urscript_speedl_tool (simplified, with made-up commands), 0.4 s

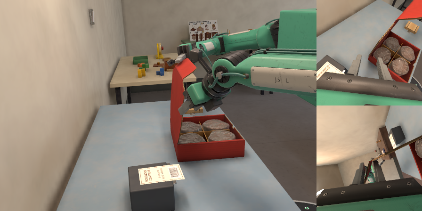R 65 207 1046, -37 7 -93, 16 99 1, 23. L 72 275 764, -42 64 64, 84 0 55, 40. Base. Camera 492, -2 32 95, 100 6 0

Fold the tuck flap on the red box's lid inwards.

right: speedl(in_tool([0.006, 0.021, 0.005, 0.30, -0.01, -0.62]), a=5)
right: rq_move(206)
left: speedl(in_tool([0.000, 0.000, 0.000, 0.00, 0.00, 0.00]), a=5)
left: rq_move(162)
set_base([0.000, 0.000, 0.000])
